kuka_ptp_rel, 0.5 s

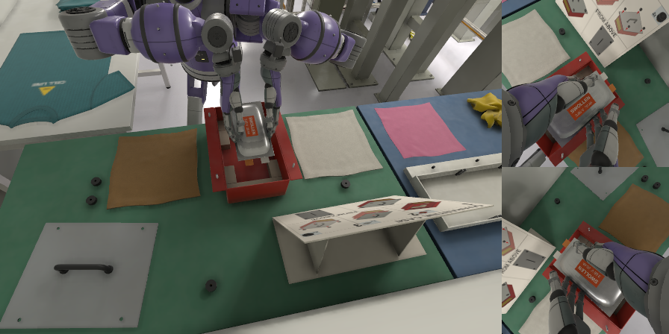R joints 133 -3 -86 94 89 -79 169, 417 234 242, -2 76 -65, 43 -58 -70, 30, tips 68 88 86, 32 129 110, 6 138 117, -21 130 111. L joints 86 74 -31 135 91 -96 157, 422 215 247, 37 -71 -59, -9 -67 74, 30, tips 69 -88 87, 32 -129 110, 5 -138 117, -21 -129 112. Torso joints 399. Base. Camera 892 249 731, -54 -2 -84, -8 100 2

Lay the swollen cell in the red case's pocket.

R: PTP_REL {A1 -0.09, A2 -0.19, A3 -0.07, A4 -0.45, A5 0.02, A6 0.03, A7 -0.28}
R: GRIP(15.0)
L: PTP_REL {A1 -0.17, A2 0.05, A3 -0.05, A4 -0.30, A5 -0.09, A6 0.16, A7 -0.33}
L: GRIP(15.3)
L: SET_middle({middle_x 0.0, middle_y -0.6, middle_z -1.0})
SET_base({forward -18.5, left -3.3, turn_left -0.11})
